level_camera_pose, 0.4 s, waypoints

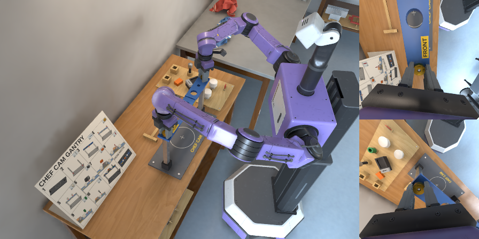R 125 1022 1094, 0 100 0, 42 -1 -91, 27. L -48 1021 755, 0 100 0, 74 0 -67, 27. Camera 1269, 1 78 63, 100 -1 0
R531755523500600500542499409027 L488755439500600500574500433027

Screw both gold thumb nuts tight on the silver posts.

R532755523500600500540500409000 L488755439500600500571500430000
